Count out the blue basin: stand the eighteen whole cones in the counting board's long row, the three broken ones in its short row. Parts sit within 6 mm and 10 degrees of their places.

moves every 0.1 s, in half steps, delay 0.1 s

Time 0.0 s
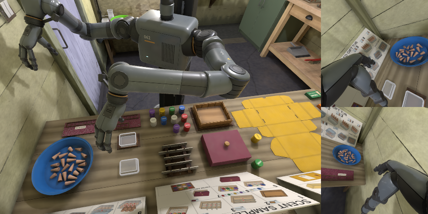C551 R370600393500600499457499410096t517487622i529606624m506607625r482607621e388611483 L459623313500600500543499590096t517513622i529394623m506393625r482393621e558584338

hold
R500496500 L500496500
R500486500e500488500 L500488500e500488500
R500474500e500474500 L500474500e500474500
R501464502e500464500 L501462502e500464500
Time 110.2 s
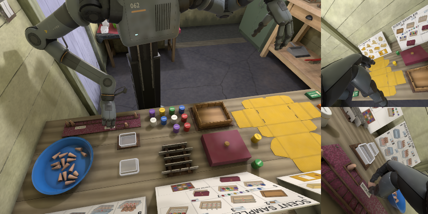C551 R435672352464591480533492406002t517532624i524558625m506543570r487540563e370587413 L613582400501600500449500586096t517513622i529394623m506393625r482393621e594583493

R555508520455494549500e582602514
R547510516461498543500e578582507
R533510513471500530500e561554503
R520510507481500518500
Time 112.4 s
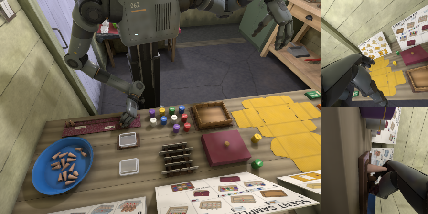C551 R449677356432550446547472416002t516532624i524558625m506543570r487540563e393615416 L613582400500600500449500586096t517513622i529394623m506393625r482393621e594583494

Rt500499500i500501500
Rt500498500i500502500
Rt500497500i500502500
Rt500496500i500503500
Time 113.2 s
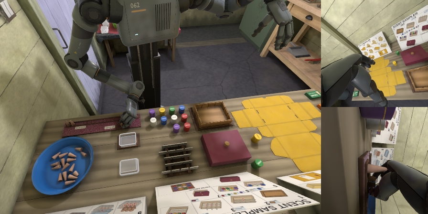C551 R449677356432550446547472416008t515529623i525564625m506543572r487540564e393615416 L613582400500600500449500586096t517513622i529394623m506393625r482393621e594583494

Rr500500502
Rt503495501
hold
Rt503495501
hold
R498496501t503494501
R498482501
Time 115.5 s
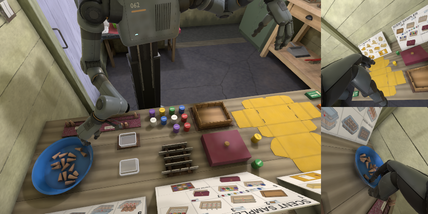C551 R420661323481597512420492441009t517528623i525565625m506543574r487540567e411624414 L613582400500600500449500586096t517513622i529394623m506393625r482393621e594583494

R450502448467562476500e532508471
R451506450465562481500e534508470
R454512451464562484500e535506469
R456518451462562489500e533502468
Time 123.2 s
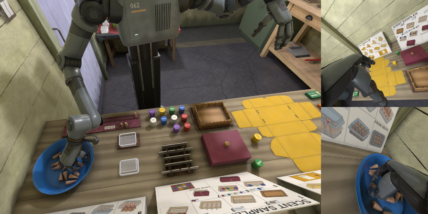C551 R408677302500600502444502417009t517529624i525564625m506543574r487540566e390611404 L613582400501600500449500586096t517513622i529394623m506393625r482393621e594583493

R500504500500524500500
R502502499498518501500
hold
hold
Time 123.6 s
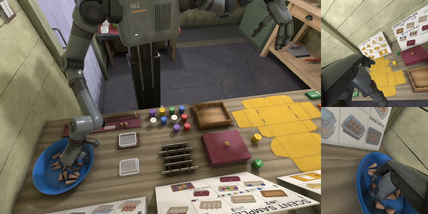C551 R409677302501600501434501425009t517529624i525564625m506543574r487540566e393613404 L613582400500600500449500586096t517513622i529394623m506393625r482393621e594583493

hold
R498502501
R500504500502498499500
hold
hold
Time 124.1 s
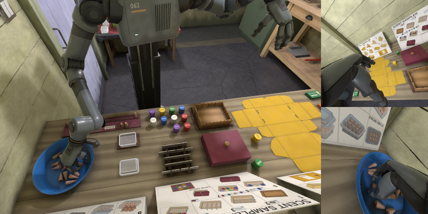C551 R408678302501600501434501425008t517529624i525564625m506543574r487540566e393613404 L613582400500600500449500586096t517513622i529394623m506393625r482393621e594583493

hold
Rt500505500i500495500
hold
Rt500505500i500494500
Rt500502499i500497499
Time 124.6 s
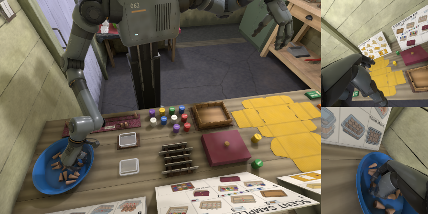C551 R409678302501600501434502424005t517531624i525562625m506543574r487540566e393613404 L613582400500600500449500586096t517513622i529394623m506393625r482393621e594583493

Rt501503498i500496498m500500498r500500498
Rm500500497r500500497
Rt501504499
Rm500500498r500500498
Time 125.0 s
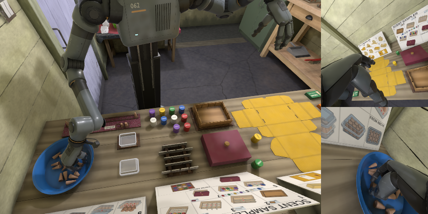C551 R409678302501600501434502424004t517531623i525561625m506543572r487540564e393613404 L613582400500600500449500586096t517513622i529394623m506393625r482393621e594583493

hold
hold
R500496500
R498490501
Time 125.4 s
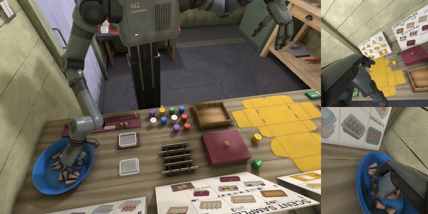C551 R409678302501600502434502424004t517531623i525561625m506543571r487540563e393613404 L613582400500600500449500586096t517513622i529394623m506393625r482393621e594583493

R498476501
R499464503
R503450518500494500500
R507442540500486500500
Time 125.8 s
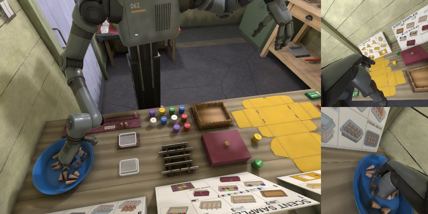C551 R408672302501600501435502424004t517531623i525561625m506543571r487540563e392613404 L613582400500600500449500586096t517513622i529394623m506393625r482393621e594583493

R509458574500472500500
R513478602500462500500e447450593
R516492616500458500500e450438600
R518500615500458500500e460434598
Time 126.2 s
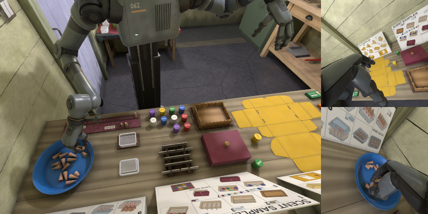C551 R411664320500600501454501411004t517531623i525561625m506543571r487540563e383605419 L613582400500600500449500586096t517513622i529394623m506393625r482393621e594583493

R518512611500458500500e471432592
R517526602500462500500e482438582
R514542576499472498500
R510554548501482497500
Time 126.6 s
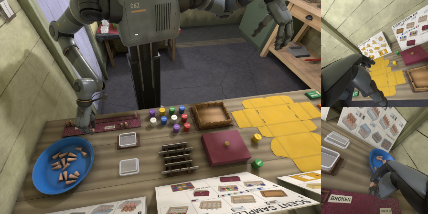C551 R415668344499600501482501402004t517531623i525561625m506543571r487540563e376591439 L613582400500600500449500586096t517513622i529394623m506393625r482393621e594583493

R502548523502490499500
R500534506
R500518500
R500506500
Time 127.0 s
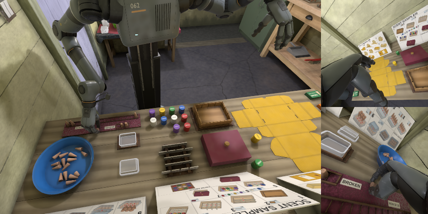C551 R416677348499600502489502401004t517531623i525561625m506543571r487540563e378592443 L613582400501600500449500586096t517513622i529394623m506393625r482393621e594583493

hold
hold
Rt501503500i500498500m500500499r500500499
Rt500501500i500499500
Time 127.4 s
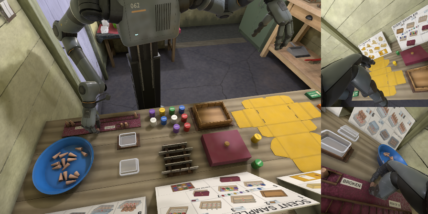C551 R416677348500600502489502401004t517531623i525561625m506543571r487540563e379592443 L613582400500600500449500586096t517513622i529394623m506393625r482393621e594583493

Rt500499500i500501500m500500501r500500501
Rt500498500m500500501r500500501
Ri500502500
Ri500501500
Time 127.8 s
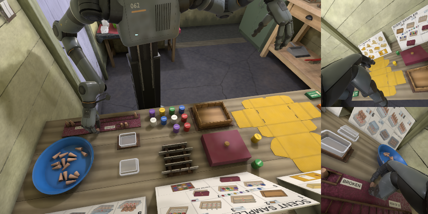C551 R416677348500600502489502401006t516530624i525562625m506543571r487540563e379592443 L613582400500600500449500586096t517513622i529394623m506393625r482393621e594583493

hold
Rt500499500i500501500m500500502r500500502
Rm500500503r500500503
hold
Rm500500502
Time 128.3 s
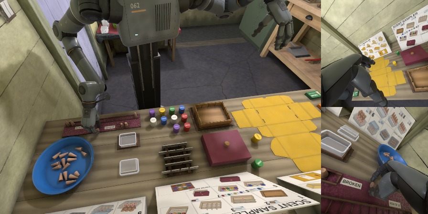C551 R416677348500600502488502401008t516529624i525564625m506543573r487540565e379592443 L613582400500600500449500586096t517513622i529394623m506393625r482393621e594583493

R497500499501502497500r500500501
R489504498512506481500
R481508496524508463500
R480508493526508460500e449442440
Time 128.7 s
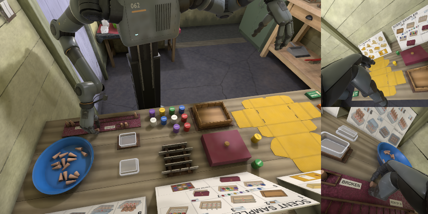C551 R415678348510599508486509401008t517529624i525564625m506543575r487540567e377590442 L613582400500600500449500586096t517513622i529394623m506393625r482393621e594583493

R483506494520508469500e461450448
R489502498511506485500e481474473
R496500501e495492493
hold
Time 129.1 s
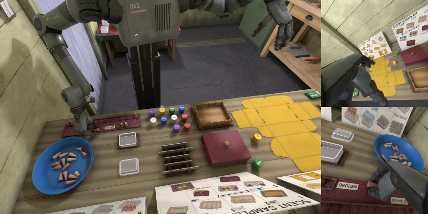C551 R413678347529594518484524404009t517528624i525564625m506543575r487540567e369581432 L612582399501600500449500586096t517513622i529394623m506393625r482393621e594583493

hold
hold
hold
R500500496t500506500i499495500
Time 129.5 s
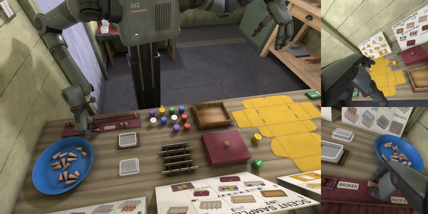C551 R413678347528594518484523404009t517528624i525564625m506543575r487540567e369581432 L613582400500600500449500586096t517513622i529394623m506393625r482393621e594583494

R503498492
Rt500506500i499495500
R501500497499500498500t500506500i499494500
R499500498t501503499i500497499
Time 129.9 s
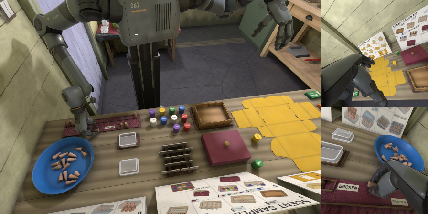C551 R413678346528594518484523404002t516533624i525560625m506543575r487540567e369581431 L613582400500600500449500586096t517513622i529394623m506393625r482393621e594583494

Rt501504498i500496498m500500498r500500498
Ri500497498m500500497r500500497
R500498500
R500492500501500502500m500500497r500500498
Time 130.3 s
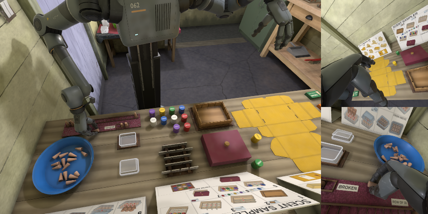C551 R413678346529594518484523404001t516533623i525559625m506543572r487540564e369581431 L613582400500600500449500586096t517513622i529394623m506393625r482393621e594583494

R496480501500498506500
R493472505497496514500
R485474510493492533500
R475480514488490552500
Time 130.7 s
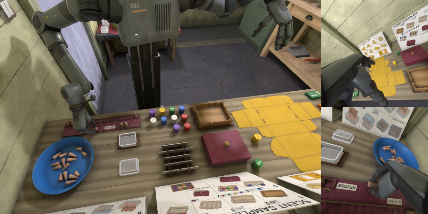C551 R412674347520596517485521403001t516533623i525559625m506543570r487540563e368579432 L613582400500600500449500586096t517513622i529394623m506393625r482393621e594583494

R468488518484488564500
R467496519481486569500e519530523
R467500519480486572500e519532512
R467504521480488572500e520536507
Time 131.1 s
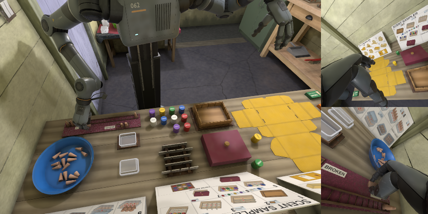C551 R403671351471596505489502401001t516533623i525559625m506543570r487540563e372584438 L613582400500600500449500586096t517513622i529394623m506393625r482393621e594583494

R465506522480490572500e522538500
R465508522478490572500e519538495
R465510522478488571500
R463512521478490571500
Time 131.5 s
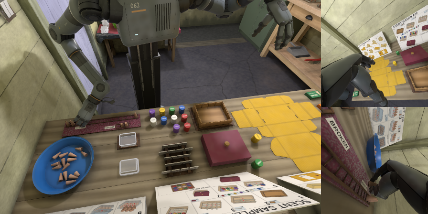C551 R394671355426566487502483401001t516533623i525559625m506543570r487540563e377592438 L613582400500600500449500586096t517513622i529394623m506393625r482393621e594583493

R467512519479492564500
R472514515482494554500
R478516510487496539500
R488514507492498524500
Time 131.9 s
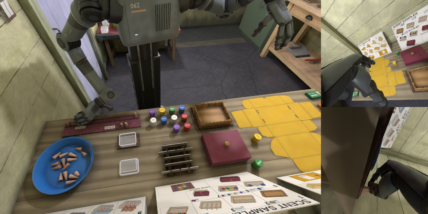C551 R386673358406525475518473405001t516533623i525559625m506543570r487540563e382601436 L613582400500600500449500586096t517513622i529394623m506393625r482393621e594583493

R493508505495498510500
hold
R499500498500500500500
hold
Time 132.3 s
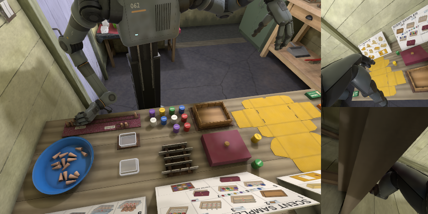C551 R385674359405517473521471407001t516533623i525559625m506543570r487540563e384604434 L613582400500600500449500586096t517513622i529394623m506393625r482393621e594583493

hold
hold
R500506500
R501512502497500499500
R503514501
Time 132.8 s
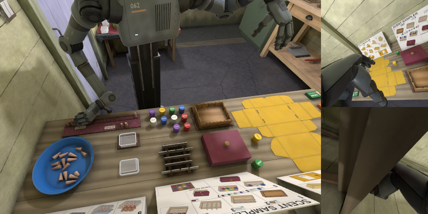C551 R385674359405517474521472406001t516533623i525559625m506543570r487540563e385604434 L613582400500600500449500586096t517513622i529394623m506393625r482393621e594583493

R502514499
hold
hold
hold
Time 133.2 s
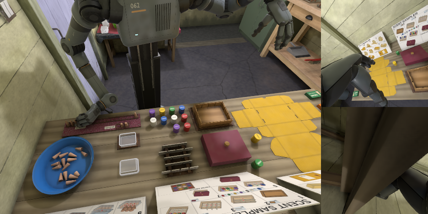C551 R385677359405517473521470407001t516533623i525559625m506543570r487540563e386606433 L613582400500600500449500586096t517513622i529394623m506393625r482393621e594583493

Rt501502500i500498500
Rt500499500i500499500
Ri500501500
Rt500498500i500502500
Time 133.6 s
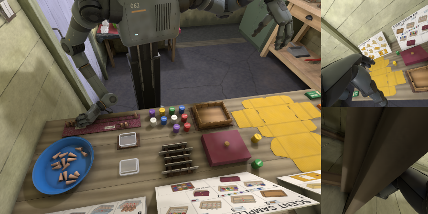C551 R385677359405517473521470407002t516533623i525559625m506543570r487540563e386606433 L613582400500600500449500586096t517513622i529394623m506393625r482393621e594583493

Rt500498500i500503500
Rt500497500i500503500
Rt500497500
Rt501497500
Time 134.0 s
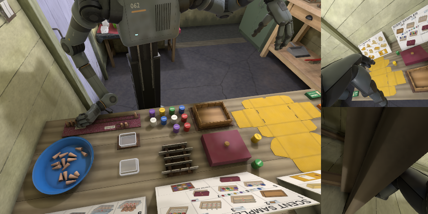C551 R385677359405517473521470407005t515531623i525562625m506543570r487540563e386606433 L613582400500600500449500586096t517513622i529394623m506393625r482393621e594583493

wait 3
Rt500501500
hold
hold
R500486500
R498470501
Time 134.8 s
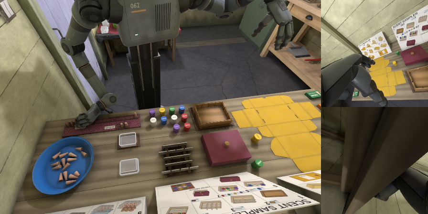C551 R385677359405517473521470407008t516528623i525563625m506543570r487540563e386606433 L613582400500600500449500586096t517513622i529394623m506393625r482393621e594583493

R498462501i500501500m500500502r500500501
R499458498500500500500m500500503r500500502
R501444487502502493500t501500500m500500504r500500503
R505432468504506483500e468462501
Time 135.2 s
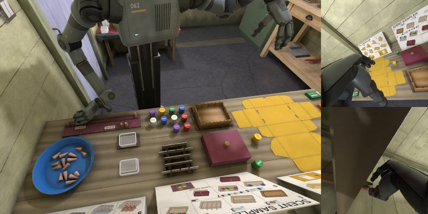C551 R385669359405517473521470407008t516529623i525564625m506543572r487540564e383601435 L613582400500600500449500586096t517513622i529394623m506393625r482393621e594583493

R511438434508512465500e474472488
R517454404512516448500r500500501
R521470385513516437500
R521484381511518434500
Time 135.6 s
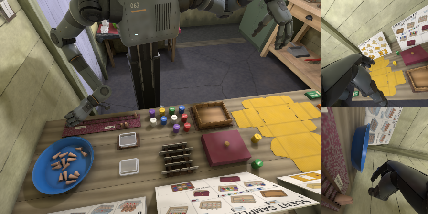C551 R388657346411542483505473404008t517529623i525564625m506543574r487540566e378596433 L613582400501600500449500586096t517513622i529394623m506393625r482393621e594583493

R521490381508518431500e519540444
R521494381505518430500e521538432
R519498381503518430500e527536425
R517506387502518433500e531534424
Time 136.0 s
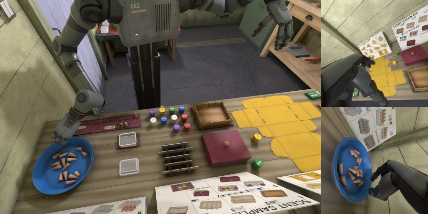C551 R393656320443582498479483404008t517529623i525564625m506543574r487540567e382604422 L613582400500600500449500586096t517513622i529394623m506393625r482393621e594583493

R516524391499518434500e536532426
R514542403497516441500
R510556430496512456500
R506562459496508474500
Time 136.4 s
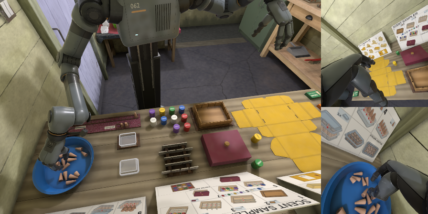C551 R398661296488599502462497408008t517529623i525564625m506543574r487540567e389611405 L613582400500600500449500586096t517513622i529394623m506393625r482393621e594583493

R503554484498504488500
R499538498
R499520503
hold
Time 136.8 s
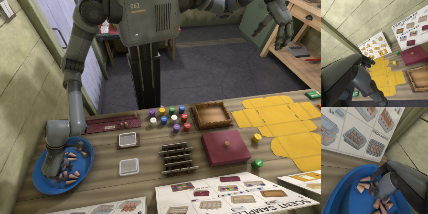C551 R399672290500600501458501409008t517529623i525564625m506543574r487540567e394614401 L613582400500600500449500586096t517513622i529394623m506393625r482393621e594583493

hold
hold
hold
R498508501
R498522501502496499500
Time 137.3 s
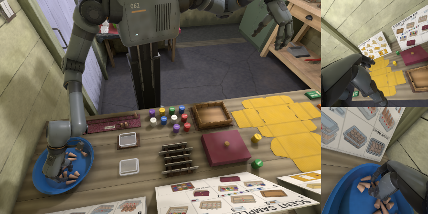C551 R399673290500600501458501409008t517529623i525564625m506543574r487540567e394614401 L613582400500600500449500586096t517513622i529394623m506393625r482393621e594583493

R500528500
R499522498
R500514500
hold
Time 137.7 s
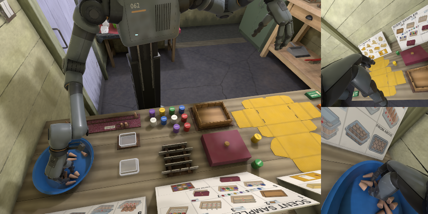C551 R399678290500600502460502408008t517529623i525564625m506543574r487540567e395615400 L613582400500600500449500586096t517513622i529394623m506393625r482393621e594583493

hold
Rt500504500i500495500
hold
Rt500504500i500494500
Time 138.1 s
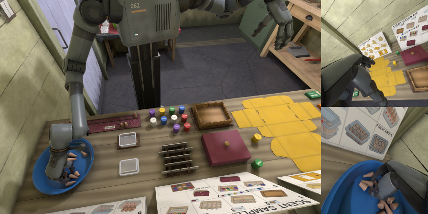C551 R399678290500600501460501408008t517529623i525563625m506543574r487540567e396615400 L613582400500600500449500586096t517513622i529394623m506393625r482393621e594583493

Rt500499500i500498499
Rt501503499i500496498m500500499r500500499
Rm500500498r500500497
R500502500t501505499i500496499m500500497
